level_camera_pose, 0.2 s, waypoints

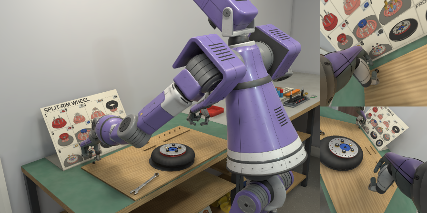R 157 588 1476, 1 100 0, -96 1 27, 9, tips 17 30 106, 18 64 108, 6 43 74, -10 40 66. L -339 683 1350, 0 100 0, 78 0 -62, 12, tips 17 -28 106, 18 -66 108, 6 -44 74, -10 -40 66. Base. Camera 709, -1 31 95, 100 5 0
R539647619501600500404501527009t500500500i500500500m500500500r500500500 L415671587500600500578500438012t500500500i500500500m500500500r500500500 B500500500

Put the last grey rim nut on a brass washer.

Rt500501500r500500499 L415673587500600500578500438012i500500499
